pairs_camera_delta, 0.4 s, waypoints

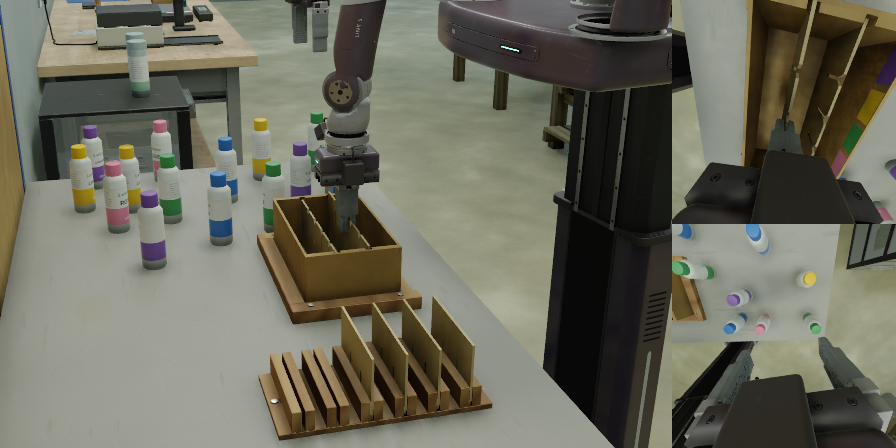R -52 -365 1781, 0 93 37, -40 -34 85, 94. L 17 -3 1451, 0 93 37, -97 9 -23, 2. Base. Camera 625, 0 -93 -37

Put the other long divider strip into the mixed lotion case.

R: position x=+0 y=+0 z=+0 rotation rx=+0.0 ry=+0.0 rz=+0.1 | L: position x=+0 y=+11 z=+4 rotation rx=+0.1 ry=-0.1 rz=+0.2 grip=-2 | base forward=+0 left=+0 turn_left=+0.0
